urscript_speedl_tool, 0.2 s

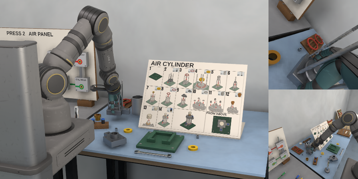R -97 562 1666, 1 100 4, 24 -4 97, 60, tips 13 3 105, 18 75 106, 3 76 105. Base. Camera 1414, -1 27 96, 100 2 0

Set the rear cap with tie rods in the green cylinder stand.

speedl(in_tool([-0.015, -0.004, -0.240, 0.01, 0.00, 0.08]), a=5)
rq_move(111)
set_thumb([0.000, 0.000, 0.000])
set_index([0.000, 0.000, 0.000])
set_middle([0.000, 0.000, 0.000])
set_base([0.000, 0.000, 0.00])
